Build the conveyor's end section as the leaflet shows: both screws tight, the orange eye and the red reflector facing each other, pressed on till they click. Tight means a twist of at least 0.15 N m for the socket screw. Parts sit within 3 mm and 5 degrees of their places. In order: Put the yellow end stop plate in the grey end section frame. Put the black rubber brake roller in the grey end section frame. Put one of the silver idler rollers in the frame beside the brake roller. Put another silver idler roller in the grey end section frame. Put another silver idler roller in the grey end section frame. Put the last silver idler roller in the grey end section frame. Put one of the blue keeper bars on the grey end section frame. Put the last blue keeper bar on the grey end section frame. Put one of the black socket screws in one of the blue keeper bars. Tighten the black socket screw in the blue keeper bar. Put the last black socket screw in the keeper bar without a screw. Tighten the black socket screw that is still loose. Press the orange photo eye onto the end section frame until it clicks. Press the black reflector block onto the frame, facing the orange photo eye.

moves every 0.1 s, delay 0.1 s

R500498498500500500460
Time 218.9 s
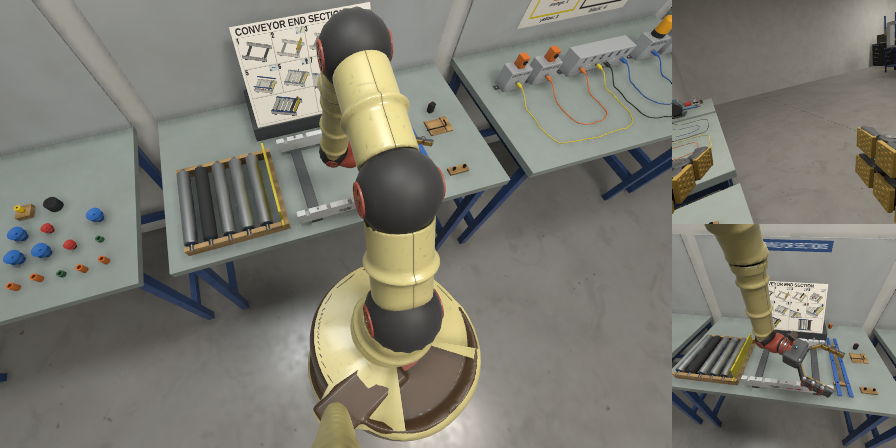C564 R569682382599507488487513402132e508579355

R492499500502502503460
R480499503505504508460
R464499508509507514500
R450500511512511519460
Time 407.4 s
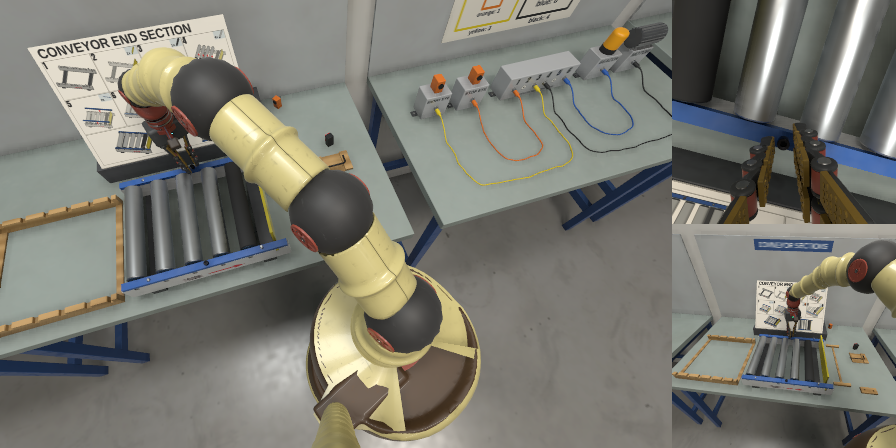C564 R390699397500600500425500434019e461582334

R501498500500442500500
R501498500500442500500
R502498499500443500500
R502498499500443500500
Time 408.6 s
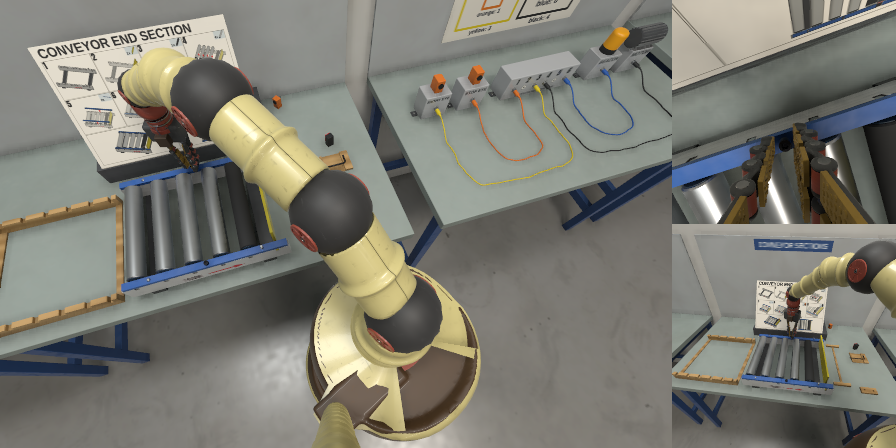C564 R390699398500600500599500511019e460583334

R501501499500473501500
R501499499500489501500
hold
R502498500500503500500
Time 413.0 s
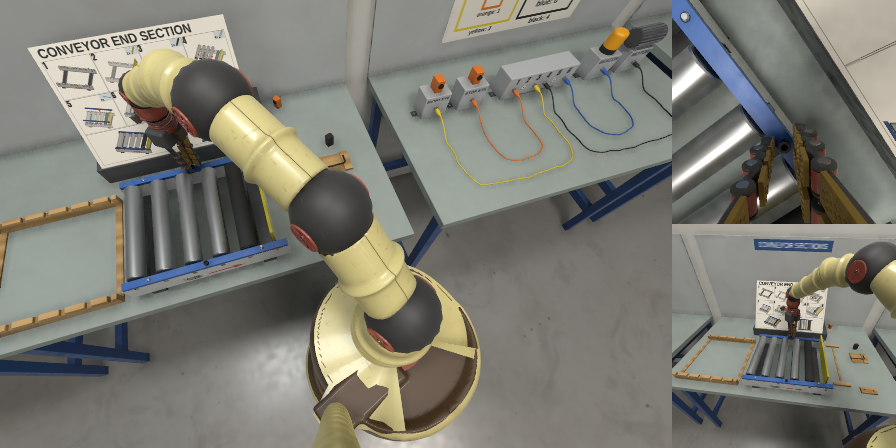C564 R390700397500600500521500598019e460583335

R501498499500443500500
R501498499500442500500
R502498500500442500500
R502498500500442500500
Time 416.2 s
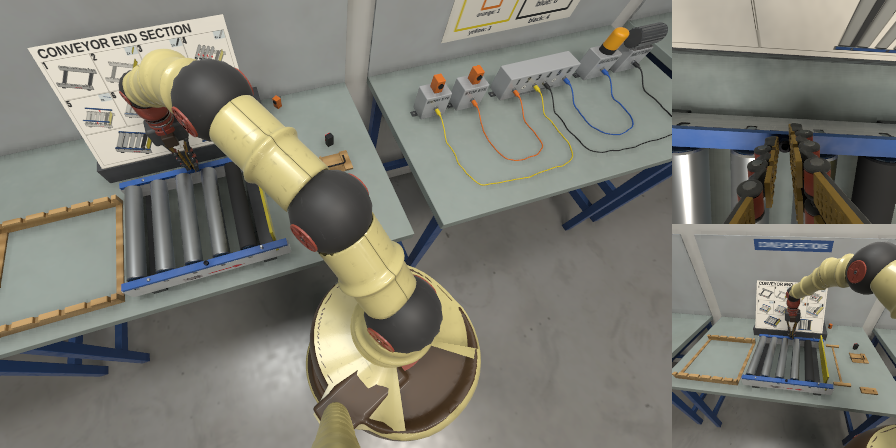C564 R390700398500600500595500532011e460583335

R501498500501557500500
R501498500501557500500
R501498500501557501500
R501498500500558501500
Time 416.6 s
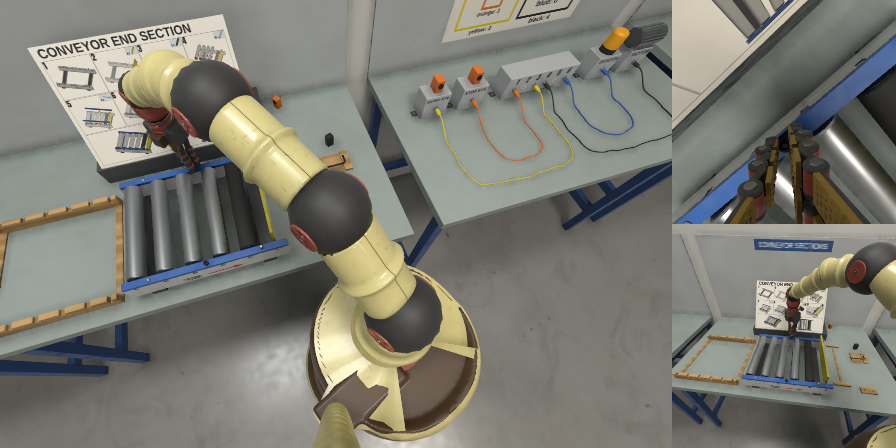C564 R390700398501600500589499453010e460583335

R501498500500558501500
R500498500500558500500
R500498500501558500500
R500498500501558500500
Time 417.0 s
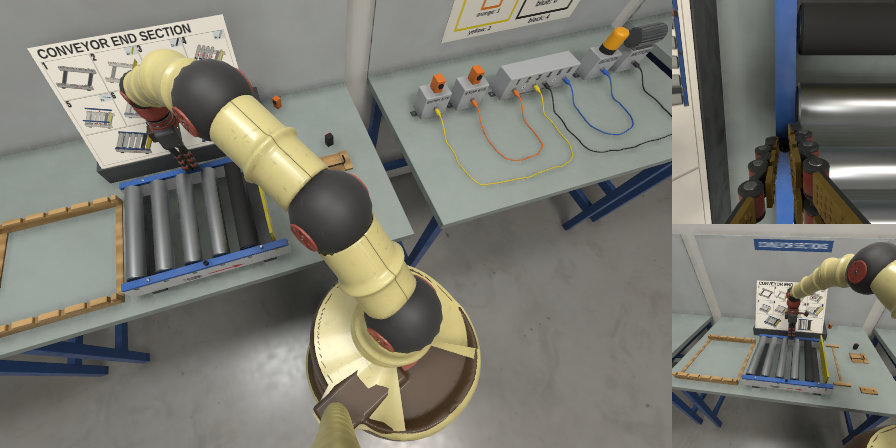C564 R390700398500600499524499403010e460583335

R500498500501557501500
R500498500500557501500
R500498500500558501500
R500498500501558501500
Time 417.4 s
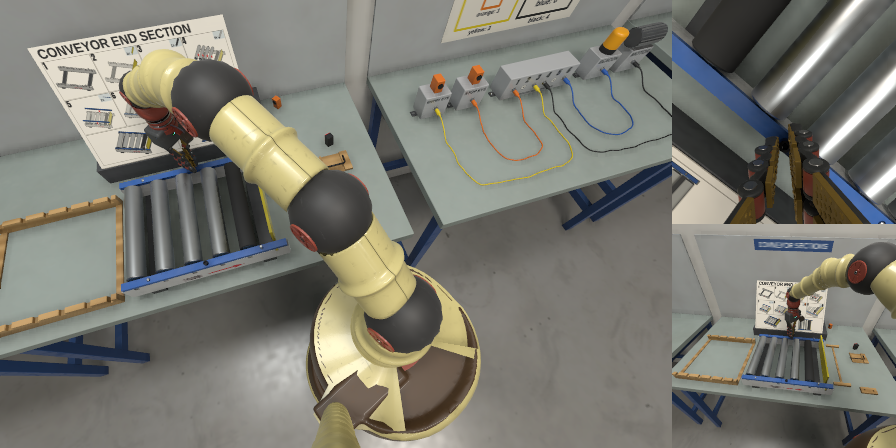C564 R390700398500600500443500418010e460583335

R500498500501558500500
R500498500500557500500
R500498500500557501500
R500498500501558501500
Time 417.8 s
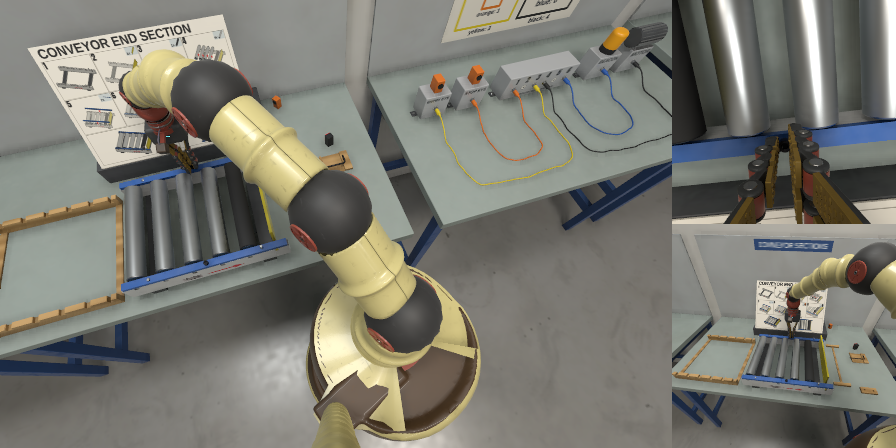C564 R390700398501600500401501488010e460583335

R500498500501558501500
R500498500500558501500
R500498501500558501500
R500498501500557500500
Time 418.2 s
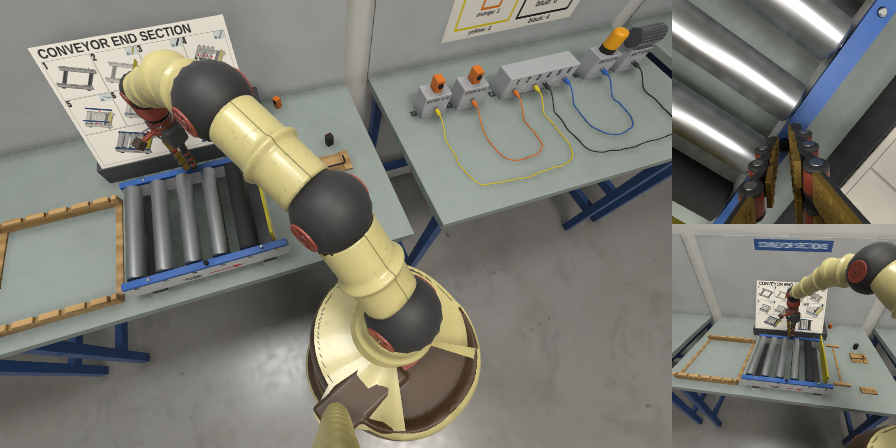C564 R390700397500600500425500566010e460583335

R500498500501557500500
R501498500501557501500
R501499500501553501500
R501499500500546501515
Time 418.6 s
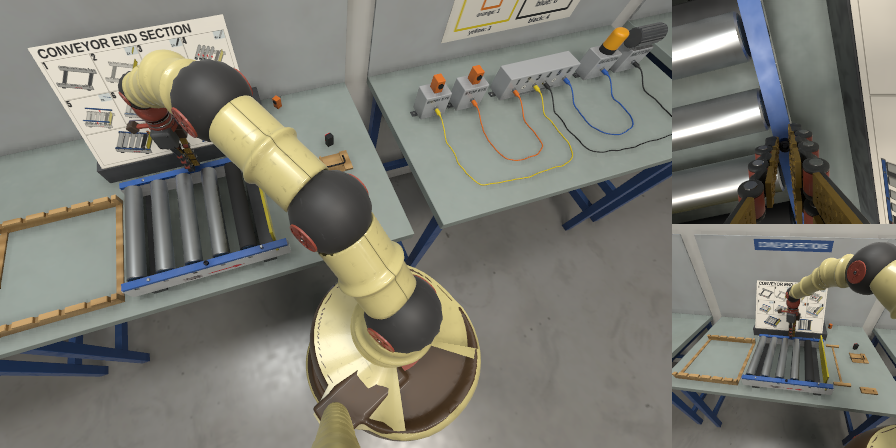C564 R390700397500600500499500600010e460583335

R501498500500528500509
R501498500500511500500
hold
hold
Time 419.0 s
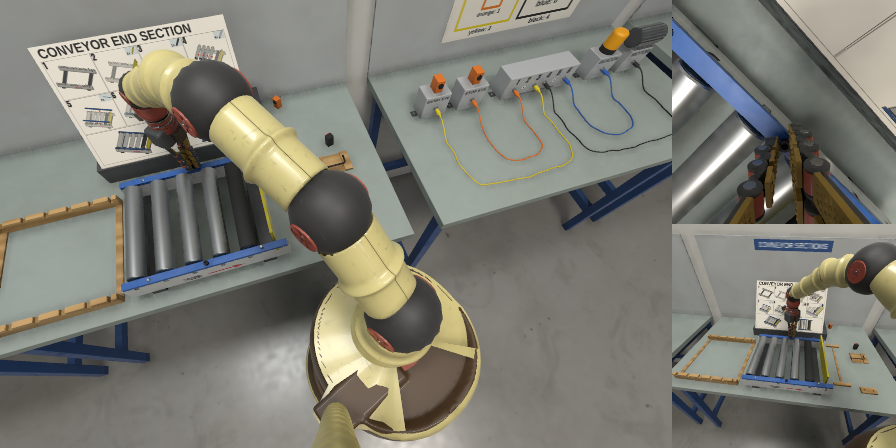C564 R390700397500600500542500591012e460583335

hold
hold
hold
hold
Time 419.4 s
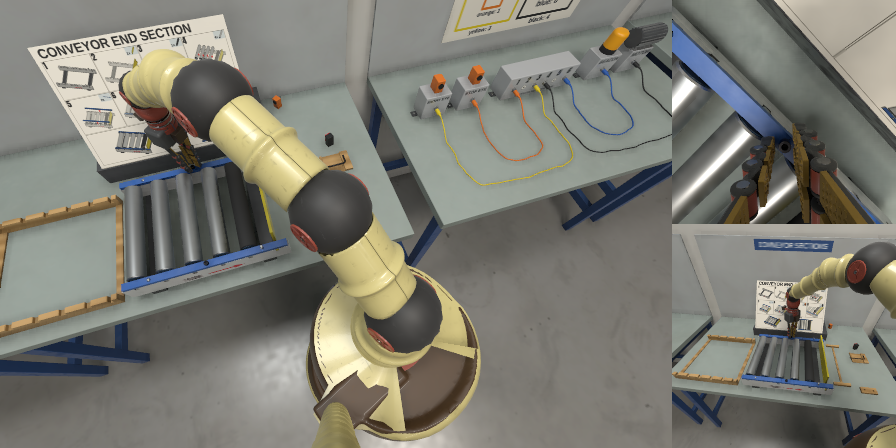C564 R390700397500600500542500591019e460583335

R502497500500484500500
R502495501500466500500
R501495501500453501500
R501496500500446501500
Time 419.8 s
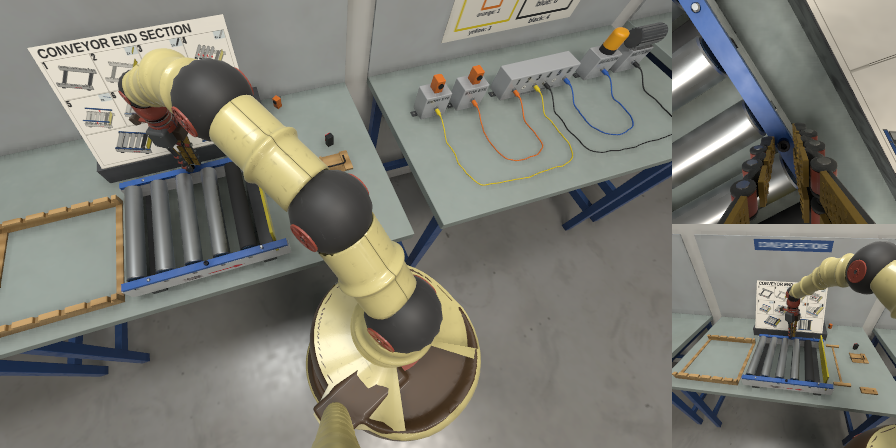C564 R390700398500600500511500599019e460583335

R502498499500443500500
R502498499500443500500
R502498499500443500500
R502498500500442500500
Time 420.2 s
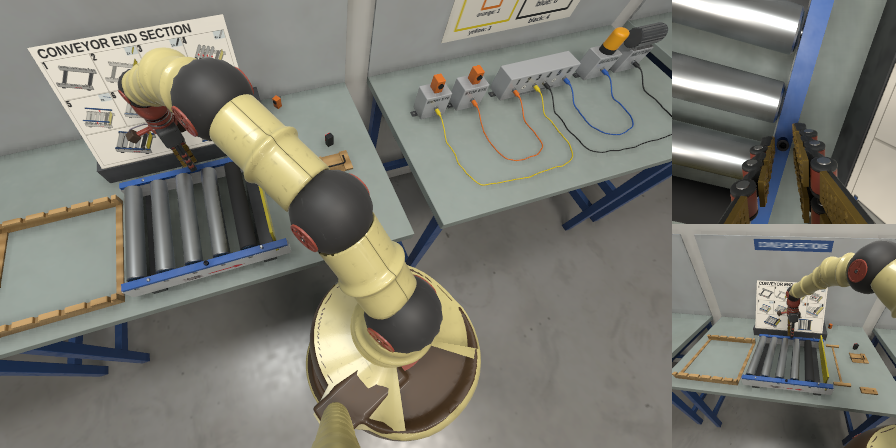C564 R390699397500600500427500568019e461582334

R502498500500442500500
R502499500500442500500
R501498500500442500500
R501498499500443500500
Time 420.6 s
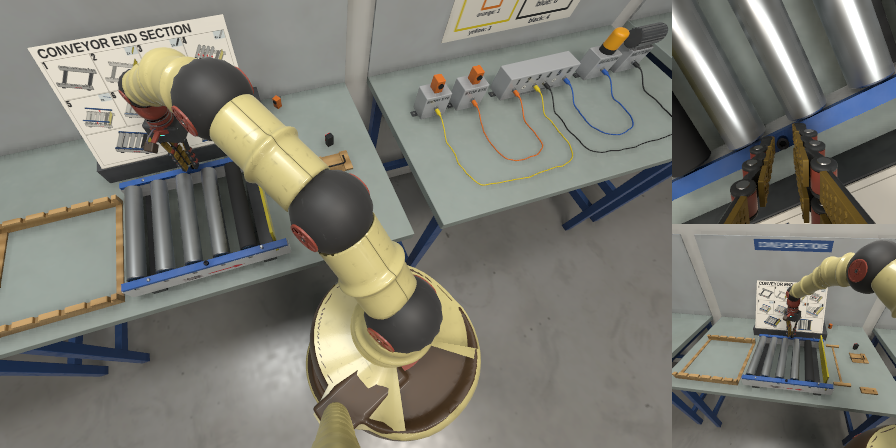C564 R390700398500600500400500501019e461582334

R501498499500443500500
R502498499500442500500
R502498500500442500500
R502498500500442500500
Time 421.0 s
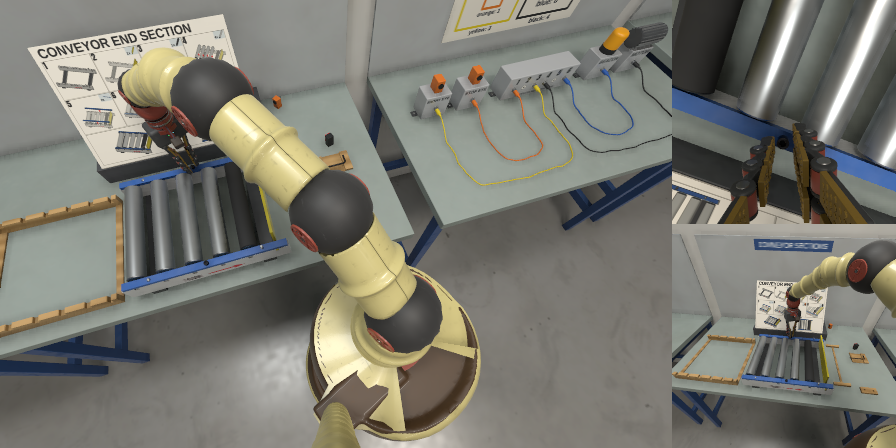C564 R390699397500600500433500426019e461582334

R502499500500443500500
R502498500500443500500
R502498500500442500500
R501498500500442500500
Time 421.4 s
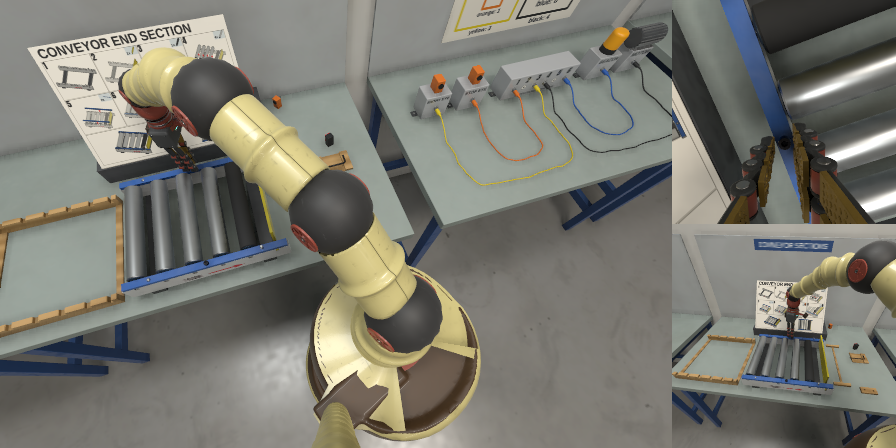C564 R390699398500600500511500401019e461582334

R501498499500442500500
R501498499500443500500
R502498499500443500500
R502498500500442500500
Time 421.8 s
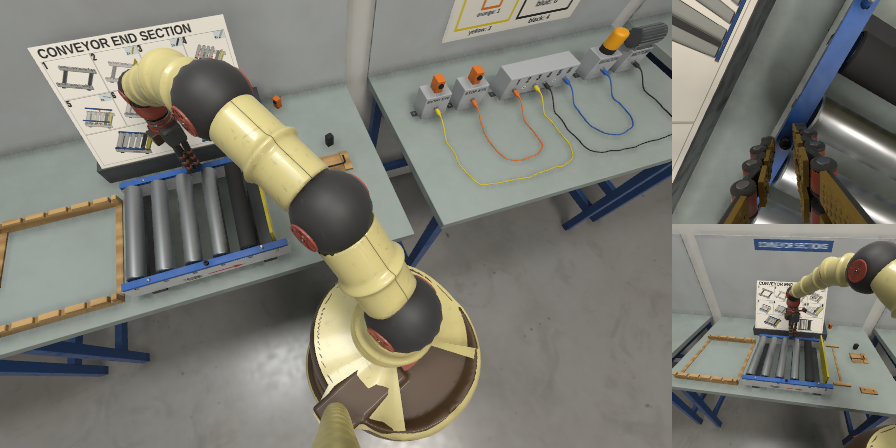C564 R390699398500600500581500442019e461583334

R502498500500442500500
R501498500500443500500
R501500499500448501500
R502501499500456501481
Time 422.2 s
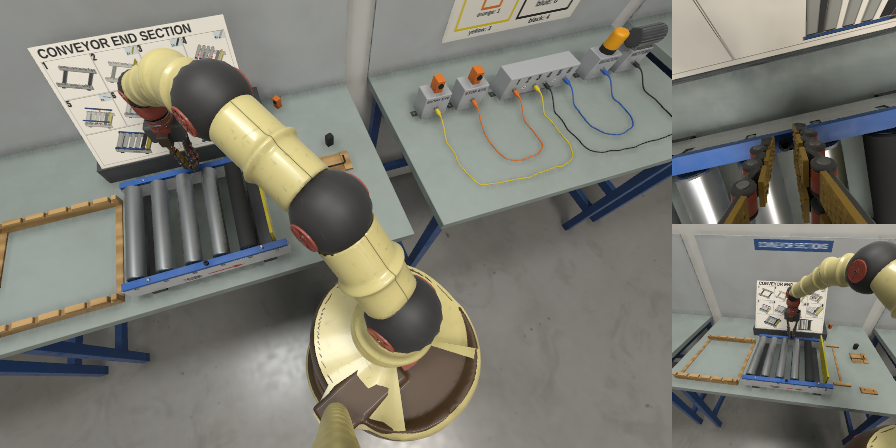C564 R390700398500600500598500521019e460583334

R502500500500473500500
R502498500500489500500
hold
R502498499500502500500
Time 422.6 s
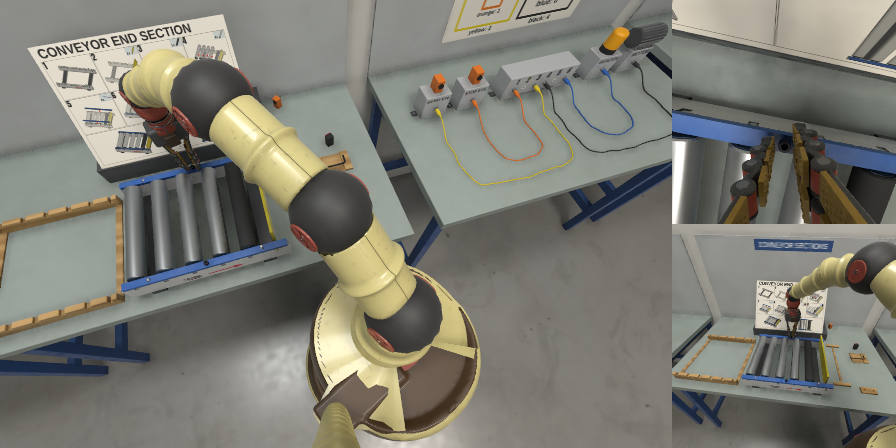C564 R390700397500600500585500552018e460583335

R501498499500516500500
R500498499500533500500
R500498499500546500500
R500498500500554501500
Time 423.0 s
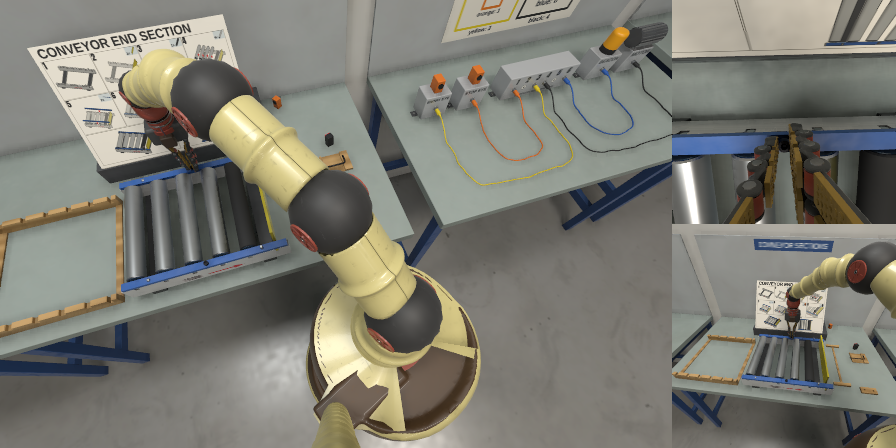C564 R390700397500600500597500523011e460583334

R500498500500557501500
R500498500500558500500
R500498500500558500500
R500498500500558501500
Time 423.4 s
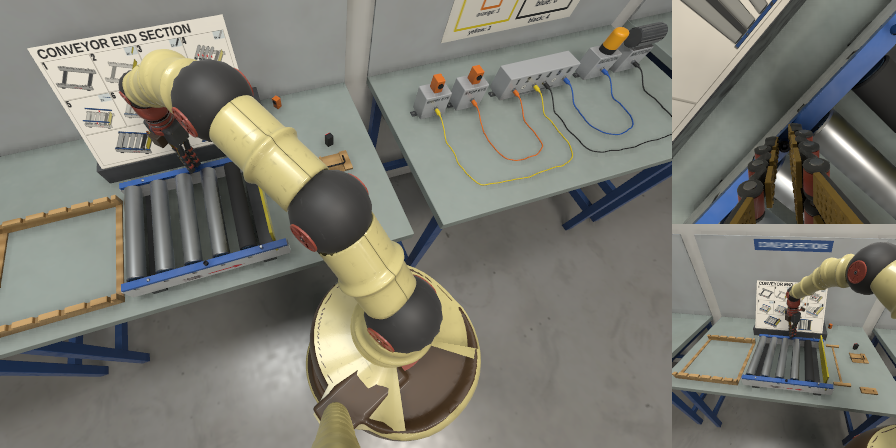C564 R390700398501600500583499444010e460583335

R500498500501559501500
R500498500501559501500
R500498500500558501500
R500498501500558501500
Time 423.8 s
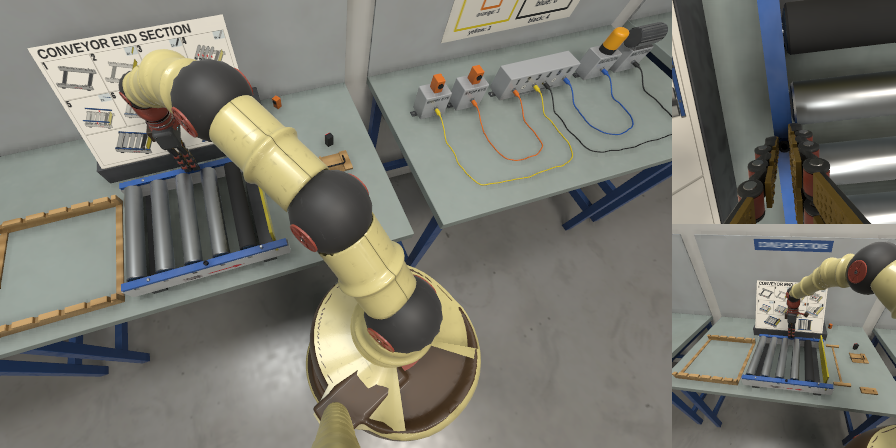C564 R390700398500600500513500401010e460583335

R500498501500558501500
R500498501500558501500
R500498501501558501500
R500498501501558501500
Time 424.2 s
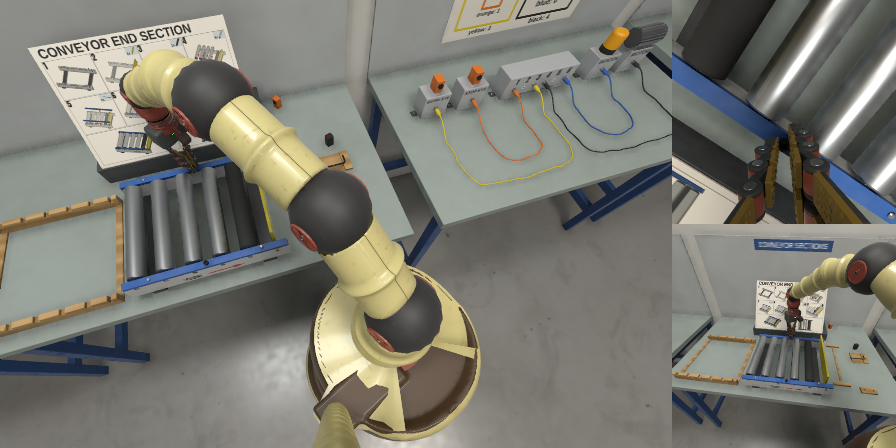C564 R390700398500600499435500424010e460583335

R500498501501558501500
R500498501500559501500
R501498501500559501500
R501498501501558500500
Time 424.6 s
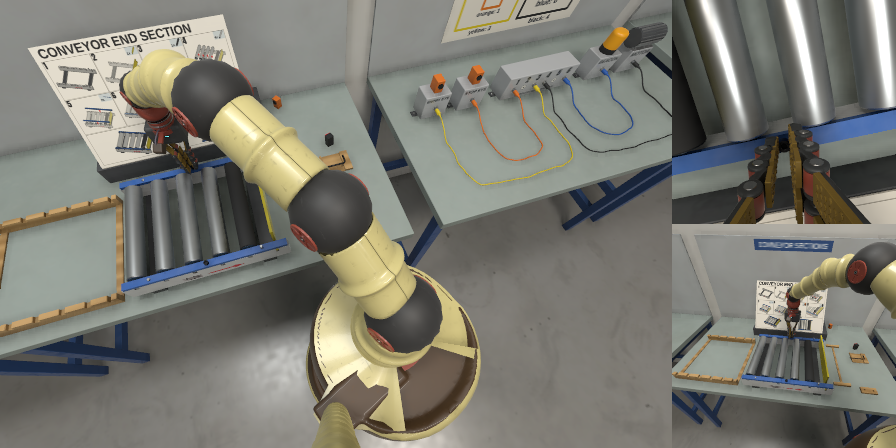C564 R390700398500600499400500499010e460583335

R501498501501558500500
R501498501501558500500
R501498500501558501500
R501498500501558501500
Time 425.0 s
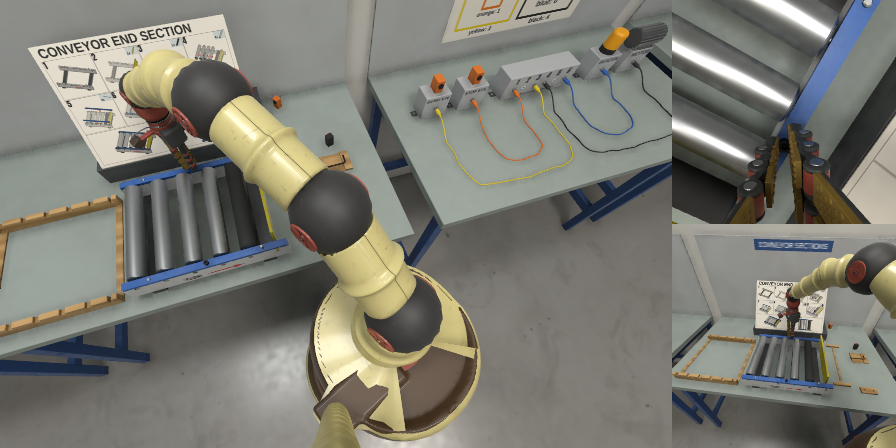C564 R390700397500600499432501574010e460583335

R501498500501558500500
R501498500500557500500
R501498500500553500500
R501498500500546501514
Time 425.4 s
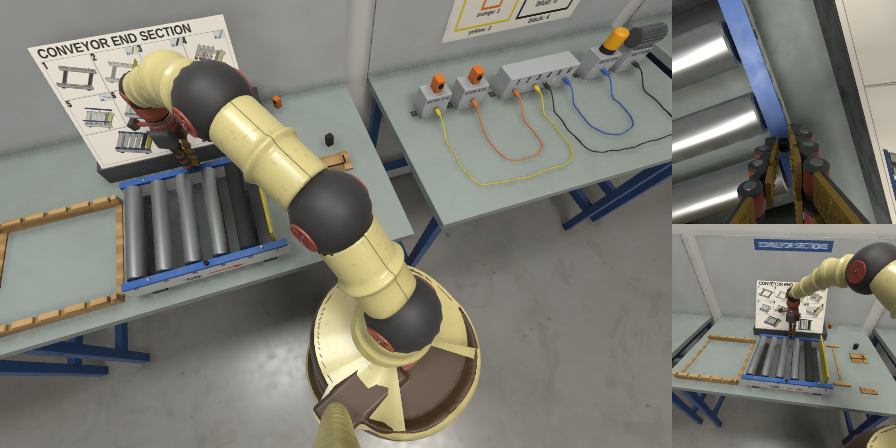C564 R390701397500600499509500600010e460583335

R501498500501529501509
R501498499501511500500
R501498499500502500500
hold
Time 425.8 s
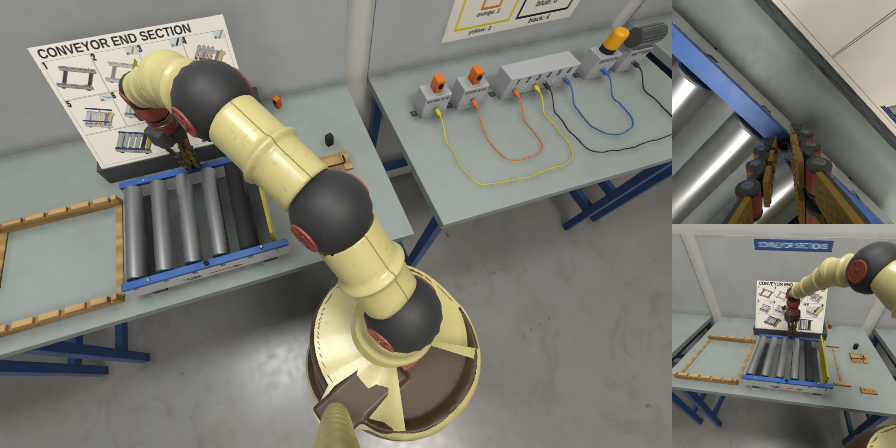C564 R390700397500600500543500590016e460583334

hold
hold
R502498500
hold
hold
